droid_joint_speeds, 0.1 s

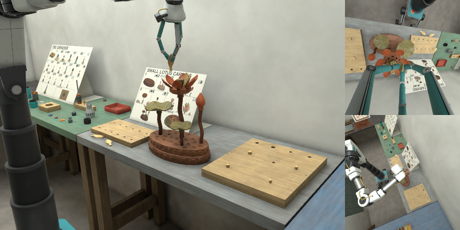R joints 98 79 -95 101 -75 79 132, 485 -330 387, 14 29 -95, 33 89 32, 1, tips 0 -13 199, 4 2 200, -4 1 200. Torso joints 487. Base. Camera -303 -1208 543, 63 71 -31, 74 -68 -4

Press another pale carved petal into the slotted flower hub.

[-0.22, 0.04, -0.05, -0.15, 0.06, -0.23, -0.19, 0.93, 0.000, 0.000, 0.000, 0.000, 0.000, 0.000, 0.000, 0.000, 0.000, 0.000, 0.000, 0.000, 0.00]
